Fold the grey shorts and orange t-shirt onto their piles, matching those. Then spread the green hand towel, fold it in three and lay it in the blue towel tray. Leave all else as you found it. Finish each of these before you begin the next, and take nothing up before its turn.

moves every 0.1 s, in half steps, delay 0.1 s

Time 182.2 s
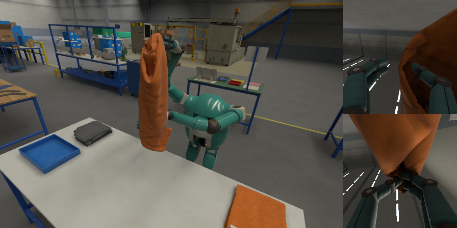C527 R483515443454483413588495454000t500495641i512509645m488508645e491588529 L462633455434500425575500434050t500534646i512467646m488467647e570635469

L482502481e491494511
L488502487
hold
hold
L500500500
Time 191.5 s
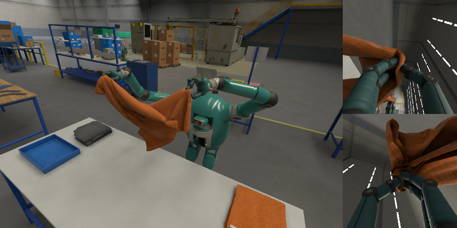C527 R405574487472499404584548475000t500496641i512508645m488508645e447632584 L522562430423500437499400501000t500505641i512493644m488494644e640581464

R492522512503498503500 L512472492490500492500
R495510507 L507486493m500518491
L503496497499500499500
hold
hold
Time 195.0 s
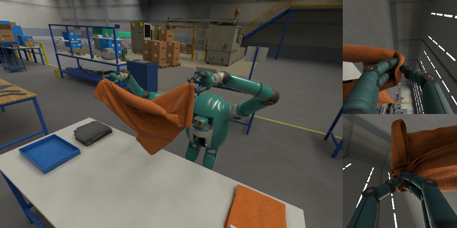C527 R403579488473501404584550477000t500496641i512508645m488508645e447634586 L524556429422499437494401508000t500505642i512493645m488494644e640579465

R491546478503500492500 L483470511489500494500e481482515
R493554474505502490500e499516499 L478466515487500495500e476478519
R494556473506502492500e500514500 L478464515486498494500
R496554474506500492500 L477462516485498492500
R497560473505500490500 L478464515486500494500
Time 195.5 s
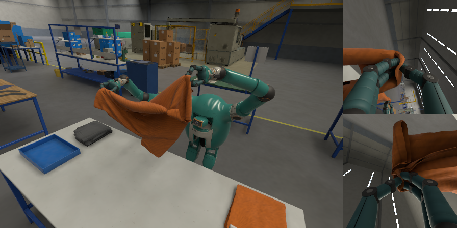C527 R401592482472507404587544478000t500496641i512508645m488508645e447638585 L519548432423497437488403520000t500505642i512493645m488494644e634574470

R497562473506502489500 L477468513486500494500
R501558472506500489500 L477466513485498495500
R503554476505500490500 L478468515485498495500
R504556478506502492500 L478470515485500492500
R505556479506502492500 L478472515486500494500
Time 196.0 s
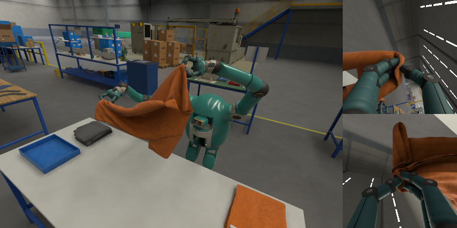C527 R401608475473514405591537479000t500496641i512508645m488508645e447644583 L512539436423493437482407533000t500505642i512493645m488494644e626571473

R508556479506500489500 L478472515487498495500
R510556478506500486500 L477474513490498495500
R510554478506500486500 L475474514490500495500
R512556478506500486500 L477474516492500497500
R517556477506500486500 L478476515492498497500
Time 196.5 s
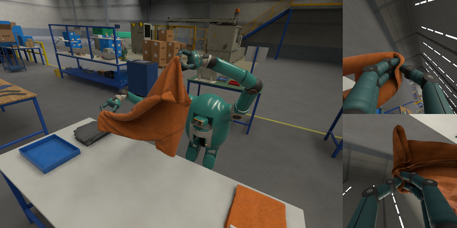C527 R404624469474523406594528481000t500496641i512508645m488508645e448649581 L506531440423490437477412542000t500505642i512493645m488494644e618568478

R518554475506502486500 L478476515492498497500
R520554474506502486500 L477476513492500497500
R522552474505500487500 L477478513492500497500
R524554473506500489500 L477480513490498495500
R525554474506500486500 L477478516490498495500
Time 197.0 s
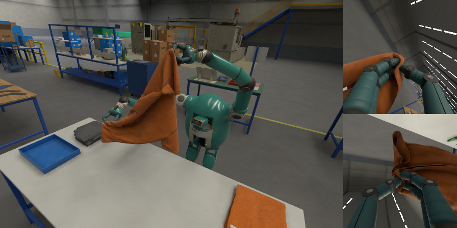C527 R409639462477531408597517481000t500496641i512508645m488508645e449654578 L500525443423488438474417548000t500505642i512493645m488494644e610567483

R528552474506500486500 L477480516492498497500
R530552473506500486500 L478482515492498497500
R531550475506500486500 L480482513493500495500
R529546476506500489500 L481484512493500495500
R528542480505502490500 L481488512493498498500
